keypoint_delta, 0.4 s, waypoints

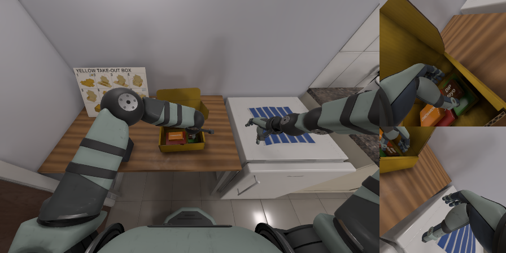R 288 476 337, 0 100 0, -17 0 99, 81, tips 13 -11 103, 18 88 105, 4 90 106, -11 90 103. L 16 574 414, 0 100 -1, 8 -1 -100, 61, tips 13 -2 105, 17 -76 105, 3 -76 105, -11 -76 102. Base. Head 0 52. Camera 634, 0 79 62, 100 0 0

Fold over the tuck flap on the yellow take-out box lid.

R500500500500500504501500495t500500500i499502499m500500500r500500500 L491459483490502522515499486t499490500i500511500m500511500r500511500 B500500500 E500499
